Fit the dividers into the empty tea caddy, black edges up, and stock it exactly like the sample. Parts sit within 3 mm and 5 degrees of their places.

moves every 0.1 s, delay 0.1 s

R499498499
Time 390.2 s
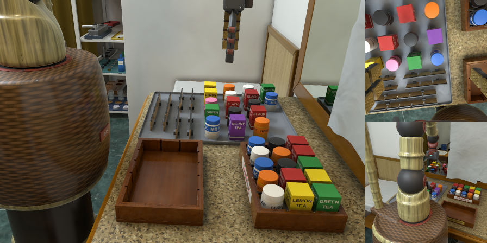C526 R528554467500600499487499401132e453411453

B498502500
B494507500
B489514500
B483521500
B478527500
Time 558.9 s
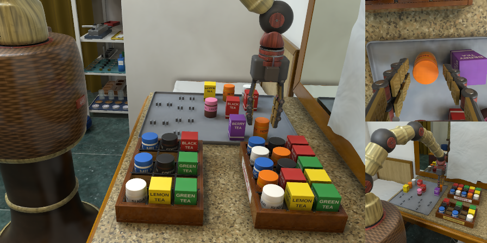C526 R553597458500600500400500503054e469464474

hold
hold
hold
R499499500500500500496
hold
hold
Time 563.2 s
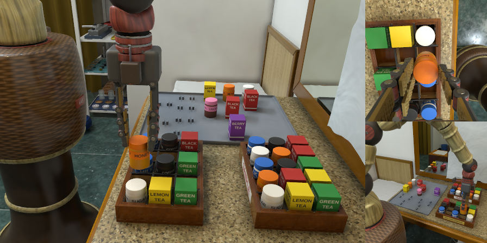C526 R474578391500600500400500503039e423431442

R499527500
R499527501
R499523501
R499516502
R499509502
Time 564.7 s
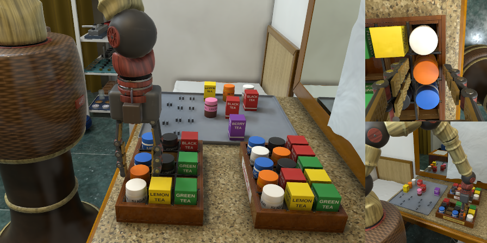C526 R474596391499600501400499504055e429442436

hold
R499489501
R500480503
R502472509
R505471519
R511477533
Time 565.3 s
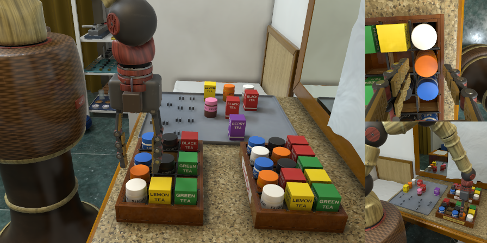C526 R474589393500600501400500504055e427437439

R515486547
R517494553
R518497554
R517499554501501500500
R517499555
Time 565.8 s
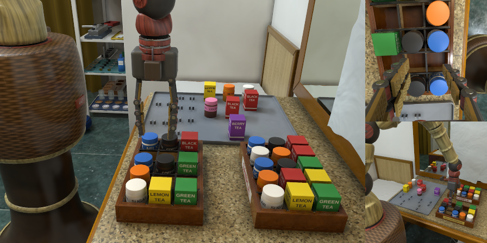C526 R482582416499600500400499504055e429430453

R517498555
R517498555
R518499554
R518499554501501499500
R518499554
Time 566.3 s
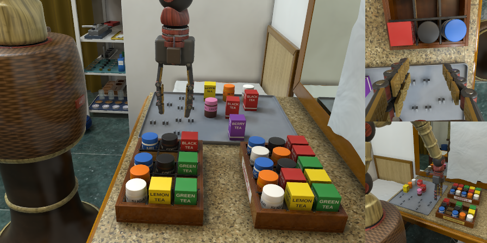C526 R493582448499600500400499505055e435428471

R517498554
R517499554
R518499554
R518499554
R518498553501501499500
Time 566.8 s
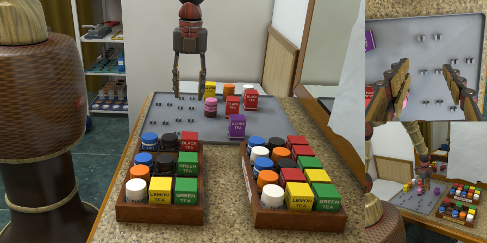C526 R501582475499600500400500505055e439428484

R518498553
R518498553
R518499553
R518499553
R519499553501501500500
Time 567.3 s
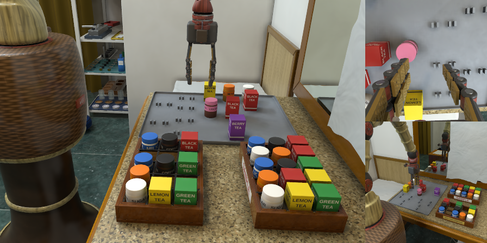C526 R511582504500600499400500506055e444431499

R517499551
R514503544
R512505535
R507507522
R503507511
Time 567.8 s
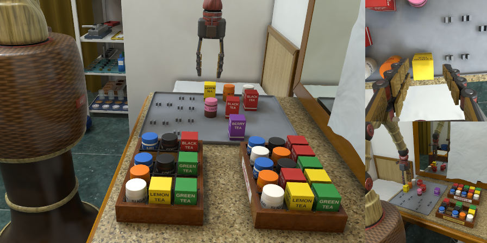C526 R520584530500600499400500507055e449438512

hold
hold
R499498499
hold
hold
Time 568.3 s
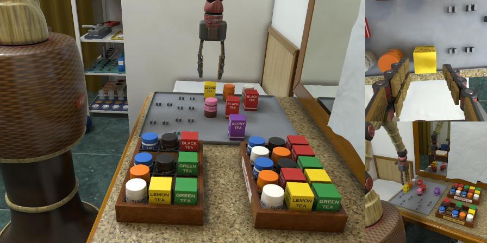C526 R521586533500600500400500507055e450440514

hold
R499498498
R499498497
hold
hold
hold
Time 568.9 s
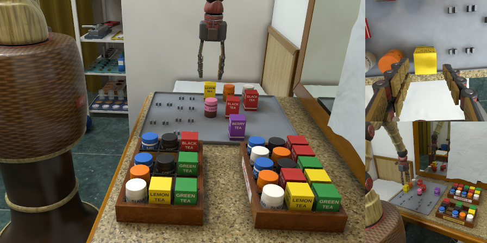C526 R521586532500600500400500507055e450440514

R499504499
R500510498
R500515498
R500516499500500499485
R499513499
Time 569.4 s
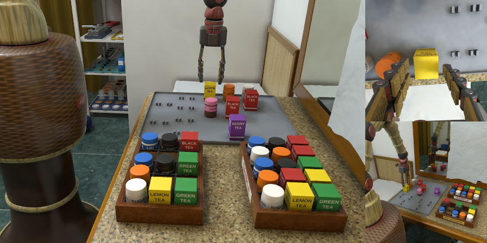C526 R521592532500600500400500507055e452443514

R498508499
R498503499
R498500499500500500500
hold
hold
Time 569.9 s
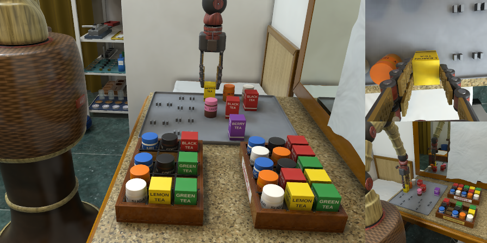C526 R521596532500600500400500507041e454446515

R499489500
R499479499
R499464497
R497456493
R496456481
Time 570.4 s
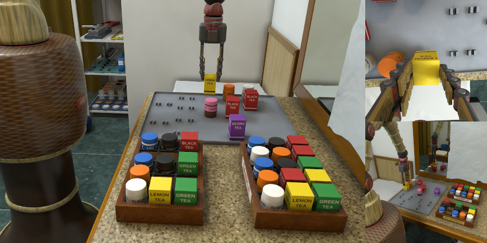C526 R521583531501600500400501507041e448437513

R493465468
R492478455
R491490447
R490497443
R490498443499499500500
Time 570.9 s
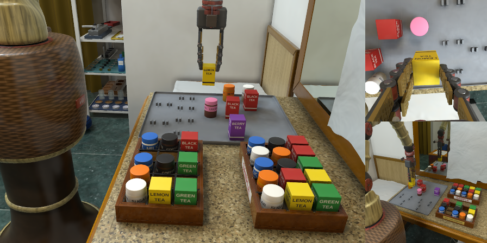C526 R518573510500600501400500507041e443429503

R489499443
R489498444
R490498444
R490499443
R490499442499499501500
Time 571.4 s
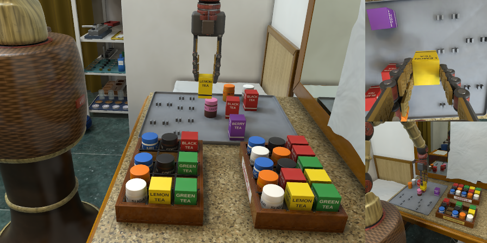C526 R513573479501600500400500506041e440427488

R490498443
R490498443
R490499443
R490499443
R490499443499499500500
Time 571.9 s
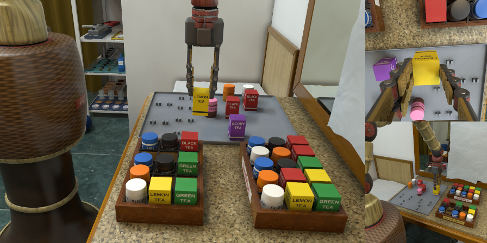C526 R508573448500600501400500505041e438427473

R490498444
R491498444
R491499444
R491499444
R490499445499499500500
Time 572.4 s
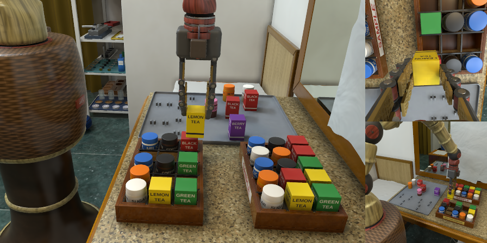C526 R503573417500600501400500505041e436431457

R490499446
R492500453
R493502462
R495504476
R497504488
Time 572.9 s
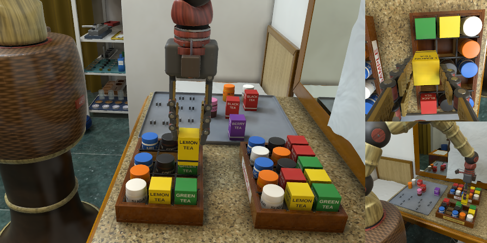C526 R499574392499600501400499504041e435437443

R499502497
hold
hold
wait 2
R499498502
R499498503
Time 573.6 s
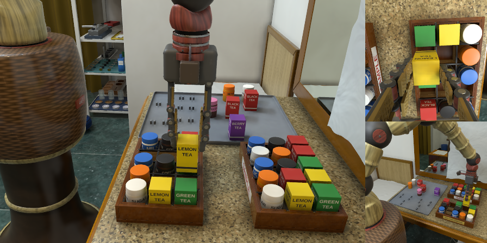C526 R499576390500600500400500504041e435439441

hold
hold
hold
R499506501
R499515500
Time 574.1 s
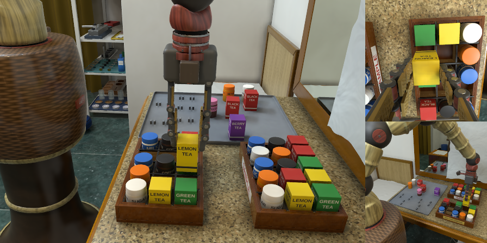C526 R499576390500600500400500504041e436439441

R499524501
R500527500500500499500
R499527501
R498523501
R498516502
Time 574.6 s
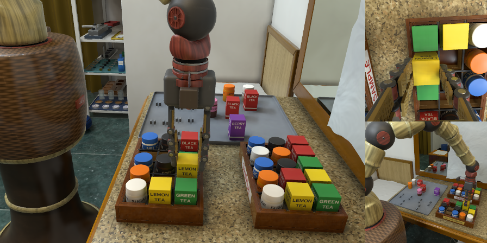C526 R499589390500600500400500504041e439446438

R499509501
hold
hold
hold
R499499501500500500514
hold
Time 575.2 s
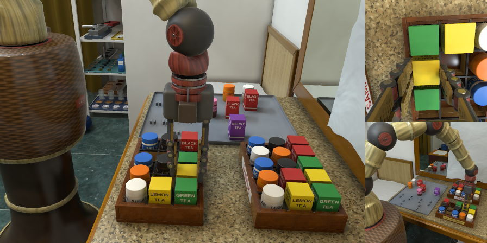C526 R499594390500600500400500504041e440450437

hold
hold
hold
hold
hold
hold
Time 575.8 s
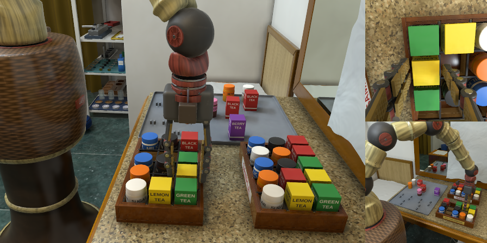C526 R499595390500600500400500504055e441450437

hold
hold
R500491501
R500483502
R502475507
R504473515
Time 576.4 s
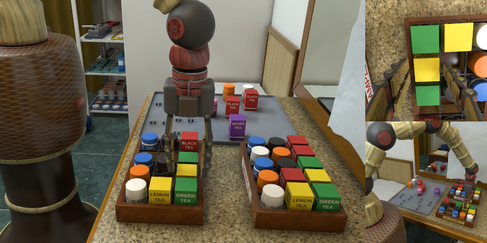C526 R499589391500600500400500504055e439446439

R510478528
R516486541
R519493549
R520496550
R519498550
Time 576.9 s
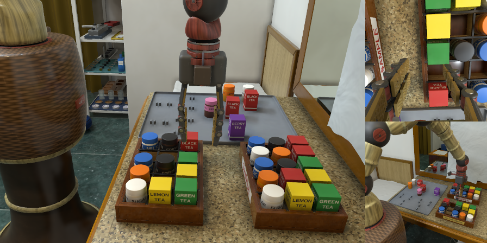C526 R507582409500600500400500504055e441440448

R519498550
R519498551
R519499551
R520498550
R519498550
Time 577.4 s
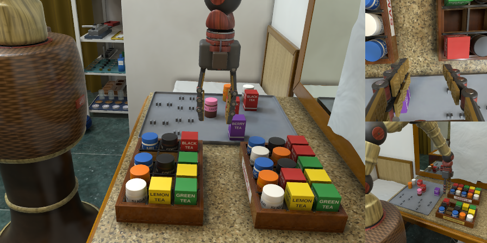C526 R518582436500600499400500504055e446439463

R519498550
R519499550
R520498550
R520498550
R520498549
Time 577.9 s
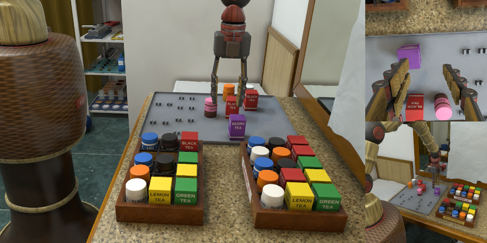C526 R529582464500600499400500504055e452440477

R519498549
R519498549
R520498549
R520499549
R519498548
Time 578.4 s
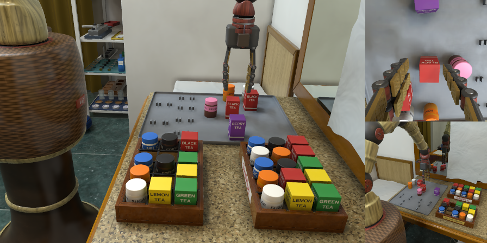C526 R541582494500600499400500504055e459445494

R519498548
R519498548
R519498548501499500500
R518500547
R516502540
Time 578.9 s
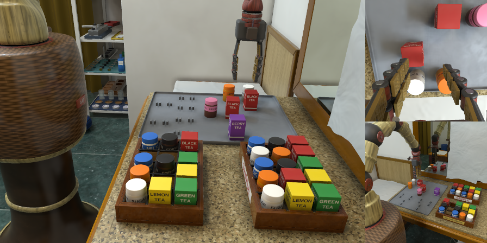C526 R550582518499600499400499503055e463451505

R512505531
R507506518
R502506508
R500503502
hold
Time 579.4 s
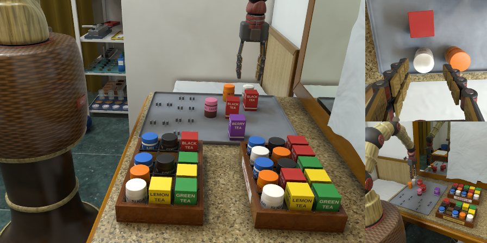C526 R555586531499600500400499503055e467459513

R499498499
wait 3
R498498498
R498498497
hold
hold
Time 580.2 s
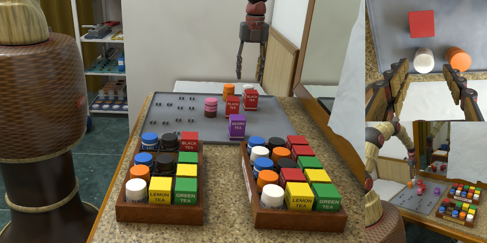C526 R555586530500600500400500503055e467460513

hold
R500504499
R501511500
R501518500
R501520500500500499482
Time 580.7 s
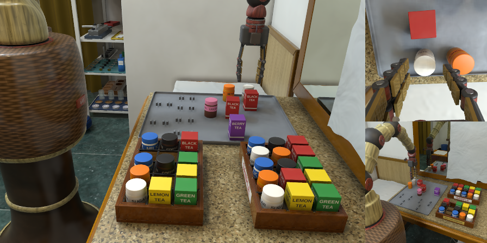C526 R556590530499600500400499503055e468462513

R500515499
R498509499
R498503499
hold
hold
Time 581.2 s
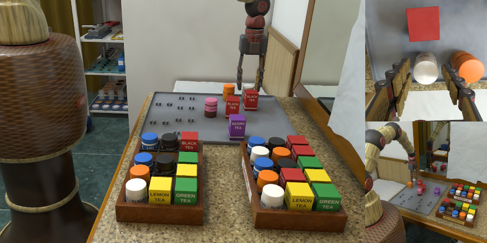C526 R556597530500600500400500503047e470467513

hold
hold
hold
R499498500500500500496
hold
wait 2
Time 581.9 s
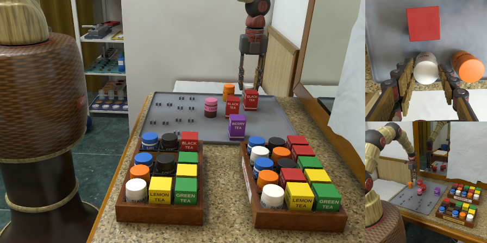C526 R556597530500600500400500503040e470467513

R499490499
R498480499
R498465498
R495456495
R489455486
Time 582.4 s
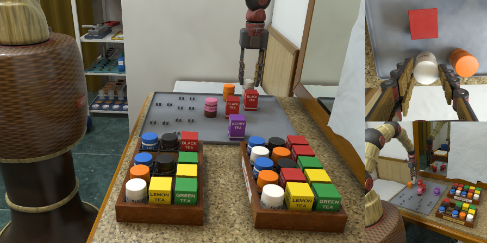C526 R556590530500600500400500503039e468462513

R482463476
R474476465
R469488457
R466496453
R466498454
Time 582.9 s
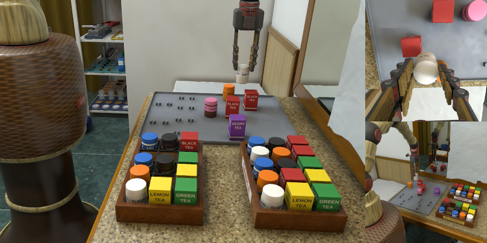C526 R546574516501600500400501503039e458444504

R466498454
R466498454
R465498454
R465498454
R466498454
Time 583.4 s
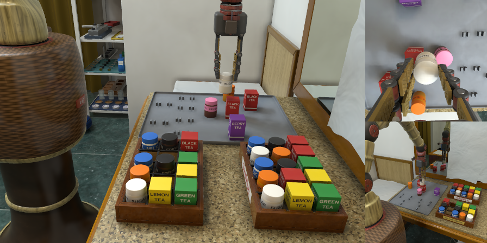C526 R528574491501600500400501503039e449434492

R466499454499500501500
R466498454
R467498454
R466498454
R466498453
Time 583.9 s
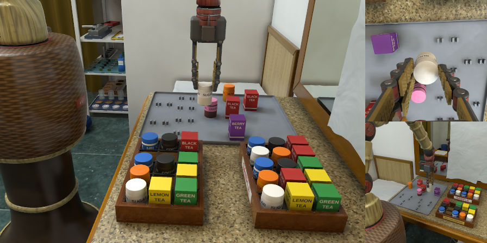C526 R510574466500600500400500503039e439427480

R466498454
R466499454
R467499454
R467498454
R467498454
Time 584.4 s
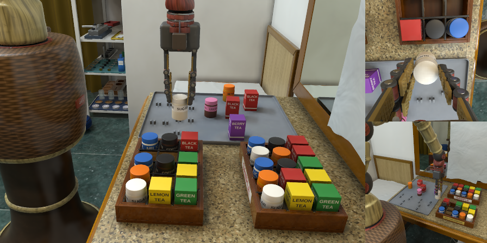C526 R491574438500600501400500503039e428424465

R467499456
R471501462
R477502469498500501500
R485504480
R493505490
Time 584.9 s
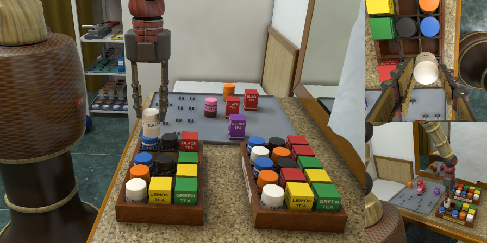C526 R477575418500600500400500503039e422423457

R497503497
hold
hold
hold
hold
R500498501
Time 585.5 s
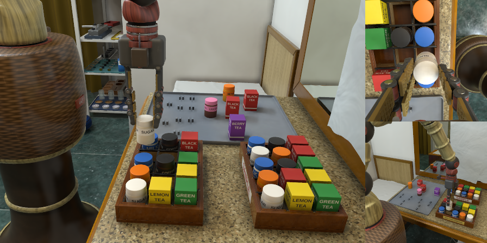C526 R475577416499600499400499503039e422424455

R501498502
hold
R499498502
hold
hold
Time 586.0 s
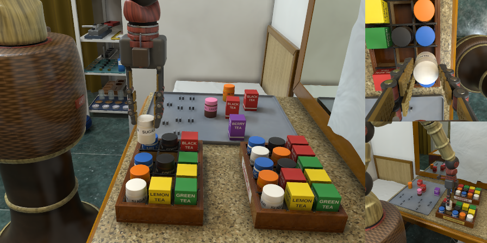C526 R475577416499600499400499503039e423424455

R500507501
R500516501501500500500
R500524501
R500527500
R498527501500501499500
